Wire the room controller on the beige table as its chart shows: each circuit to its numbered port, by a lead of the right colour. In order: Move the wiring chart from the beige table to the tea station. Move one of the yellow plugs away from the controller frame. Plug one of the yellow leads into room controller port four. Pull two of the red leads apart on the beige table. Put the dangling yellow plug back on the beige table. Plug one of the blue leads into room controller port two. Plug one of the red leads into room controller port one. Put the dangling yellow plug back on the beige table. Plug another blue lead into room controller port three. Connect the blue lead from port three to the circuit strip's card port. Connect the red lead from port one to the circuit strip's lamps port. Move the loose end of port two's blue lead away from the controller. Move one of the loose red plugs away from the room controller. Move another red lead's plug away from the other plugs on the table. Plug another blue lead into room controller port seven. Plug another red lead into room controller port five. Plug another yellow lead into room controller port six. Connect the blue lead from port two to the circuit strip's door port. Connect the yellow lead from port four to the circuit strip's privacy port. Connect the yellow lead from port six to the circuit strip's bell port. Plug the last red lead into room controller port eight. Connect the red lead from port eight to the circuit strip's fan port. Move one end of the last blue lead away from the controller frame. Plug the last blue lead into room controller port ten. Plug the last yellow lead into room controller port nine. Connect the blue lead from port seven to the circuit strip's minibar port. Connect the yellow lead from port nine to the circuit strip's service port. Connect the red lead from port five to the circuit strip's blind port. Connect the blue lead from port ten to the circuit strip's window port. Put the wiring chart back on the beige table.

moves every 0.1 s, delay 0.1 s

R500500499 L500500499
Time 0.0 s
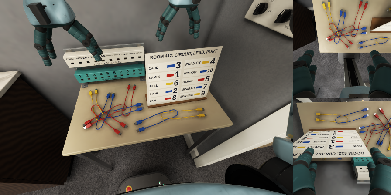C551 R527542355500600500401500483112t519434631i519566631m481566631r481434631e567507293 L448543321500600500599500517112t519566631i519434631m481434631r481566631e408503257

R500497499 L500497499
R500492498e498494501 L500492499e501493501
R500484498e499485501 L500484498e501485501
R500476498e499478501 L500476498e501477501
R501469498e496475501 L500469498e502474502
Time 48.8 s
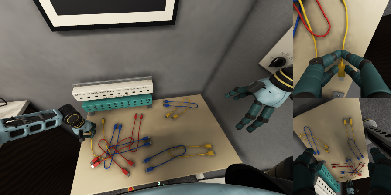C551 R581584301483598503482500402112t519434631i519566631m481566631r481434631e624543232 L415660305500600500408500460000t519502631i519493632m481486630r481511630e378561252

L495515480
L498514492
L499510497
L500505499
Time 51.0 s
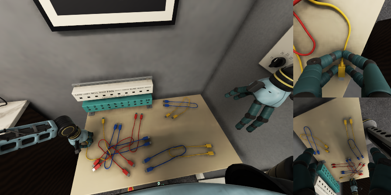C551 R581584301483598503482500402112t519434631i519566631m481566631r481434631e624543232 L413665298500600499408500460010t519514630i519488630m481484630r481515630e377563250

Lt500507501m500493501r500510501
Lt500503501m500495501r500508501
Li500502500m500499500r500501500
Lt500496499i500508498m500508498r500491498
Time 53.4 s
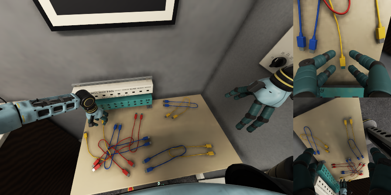C551 R581584301483598503482500402112t519434631i519566631m481566631r481434631e624543231 L429655326500600499401500486027t519522631i519479631m481478631r481521631e392563271

hold
L500507499500496500500
L500513498500492500500
L500518498500491500500
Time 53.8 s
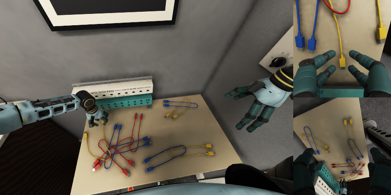C551 R581584301483598503482500402112t519434631i519566631m481566631r481434631e624543231 L429657327500600500401500484027t519522631i519479631m481478631r481521631e392564271

L500518498500494500500
L500515499500497500500
L500512499
hold
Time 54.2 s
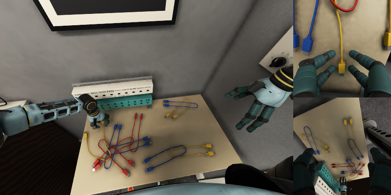C551 R581584301483598503482500402112t519434631i519566631m481566631r481434631e624543231 L429663326500600499403500477027t519522631i519479631m481478631r481521631e394568272

hold
hold
L500500498
hold
Lt500495500i500505500m500505500r500495500
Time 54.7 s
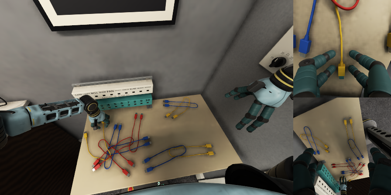C551 R581584301483598503482500402112t519434631i519566631m481566631r481434631e624543231 L429664326500600499403500477027t519522631i519479631m481478631r481521631e394568272

L500500499
L499501499t500495500i500506500r500495500
Lt500495500i500506500m500505500r500495500
Lt500495500i500506500m500505500r500495500
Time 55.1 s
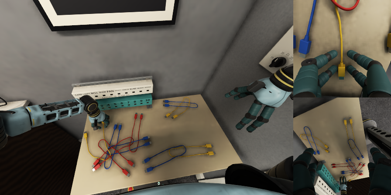C551 R581584301483598503482500402112t519434631i519566631m481566631r481434631e624543231 L429664326500600499403500477016t519516631i519484631m481483631r481517631e394568272

Lt500495500i500506500r500495500
Lt500495500i500506500m500499500r500499500
Lt500495500i500506500m500499500
Lt500495500i500506500r500500499
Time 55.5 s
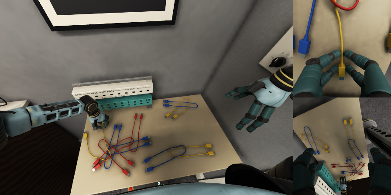C551 R581584301483598503482500402112t519434631i519566631m481566631r481434631e624543231 L429664326500600499403500477003t519510631i519491631m481484631r481514632e394568272

Lt500495500i500506499
Lt500495500i500506500
Lt500494500i500507499
Li500505499m500502500
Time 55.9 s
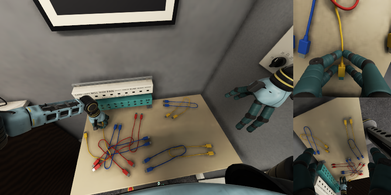C551 R581584301483598503482500402112t519434631i519566631m481566631r481434631e624543231 L429664326500600499403500477000t519507632i519494633m481484631r481515631e394568272

Lt500487493i500520489m500518493r500483493
Lt500477485i500534476m500533482r500468482
L500499500t500470479i500543464m500540472r500460473
L500497500t500471480i500542465
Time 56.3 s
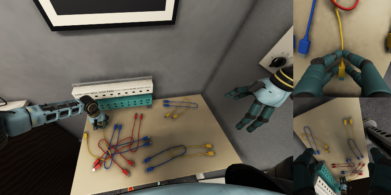C551 R581584301483598503482500402112t519434631i519566631m481566631r481434631e624543231 L429664326500600499403500477000t519505632i519495633m481487631r481512630e394568272

L500492499
L500485498
L500471497e493483498
L502457495
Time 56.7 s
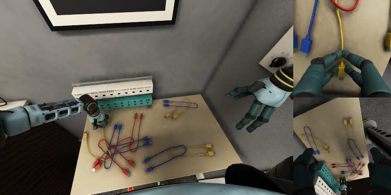C551 R581584301483598503482500402112t519434631i519566631m481566631r481434631e624543231 L429661326500600499403500477000t519504631i519495633m481487631r481512630e393566271

L509453485500501500500
L517457476501503500500
L527471480502505500500
L533486494503506501500
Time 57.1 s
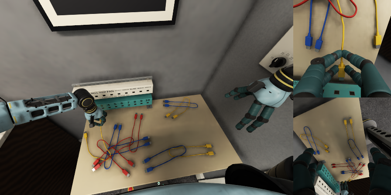C551 R581584301483598503482500402112t519434631i519566631m481566631r481434631e624543231 L433646321500600501402500478000t519504631i519495633m481487631r481512630e388558268

L529501515503505501500
L519511530502504500500
L508513533e522508519
L501511527e518506515
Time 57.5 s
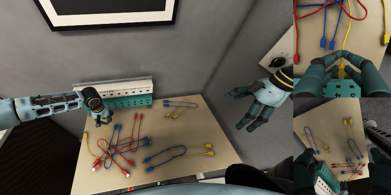C551 R581584301483598503482500402112t519434631i519566631m481566631r481434631e623543231 L441647327499600503401500484000t519504631i519495633m481487631r481512630e395560275

L498506516
hold
hold
hold
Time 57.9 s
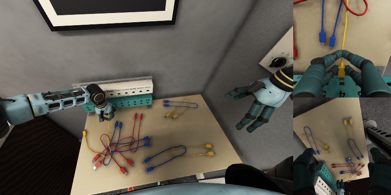C551 R581584301483598503482500402112t519434631i519566631m481566631r481434631e624543231 L442649332500600504401500485000t519504631i519495633m481487631r481512630e398561277

hold
hold
L499499502501499500500
L498499505502498501500
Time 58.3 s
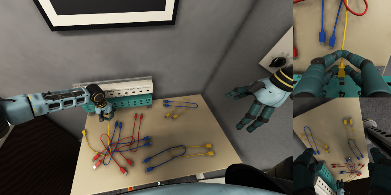C551 R581584301483598503482500402112t519434631i519566631m481566631r481434631e624543231 L441649332499600504401500485000t519504631i519495633m481487631r481512630e398561277

L498499507
L498499507
L498499506500499500500
L498499506
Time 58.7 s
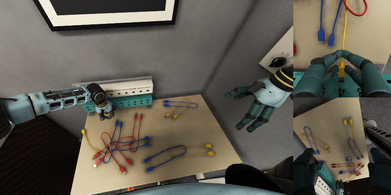C551 R581584301483598503482500402112t519434631i519566631m481566631r481434631e624543231 L441649335499600505401499483000t519504631i519495633m481487631r481512630e399561278

L499499505
L499499504
L499499503
hold
